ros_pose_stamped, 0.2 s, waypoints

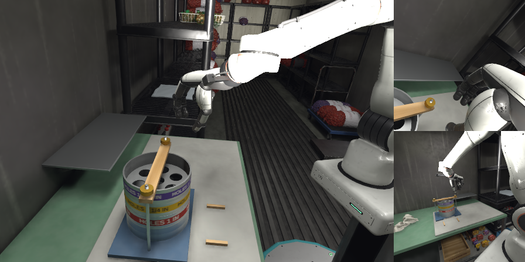R 670 -114 297, 12 -24 -96, 42 -87 27, 51, tips 21 31 177, 33 103 178, 9 102 178, -14 57 94, -30 56 84. Base. Camera 817 531 571, -23 -87 -43, -97 23 6
pose: {position: {x: 0.6703, y: -0.1138, z: 0.2974}, orientation: {x: 0.966, y: 0.222, z: 0.030, w: 0.131}}
gripper: {position: 0.0506}
thumb: {thumb_x: 0.0212, thumb_y: 0.0306, thumb_z: 0.1767}
index: {index_x: 0.0335, index_y: 0.1026, index_z: 0.1779}
middle: {middle_x: 0.0091, middle_y: 0.1023, middle_z: 0.1780}
ring: {ring_x: -0.0138, ring_y: 0.0569, ring_z: 0.0938}
little: {little_x: -0.0305, little_y: 0.0558, little_z: 0.0841}
base: {forward: 0.0000, left: 0.0000, turn_left: 0.000}

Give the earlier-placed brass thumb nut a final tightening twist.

pose: {position: {x: 0.6494, y: -0.1108, z: 0.3042}, orientation: {x: 0.932, y: 0.320, z: 0.058, w: 0.164}}
gripper: {position: 0.0545}
thumb: {thumb_x: 0.0213, thumb_y: 0.0285, thumb_z: 0.1767}
index: {index_x: 0.0334, index_y: 0.1045, index_z: 0.1779}
middle: {middle_x: 0.0091, middle_y: 0.1046, middle_z: 0.1780}
little: {little_x: -0.0297, little_y: 0.0560, little_z: 0.0836}
base: {forward: -0.0002, left: -0.0001, turn_left: 0.000}
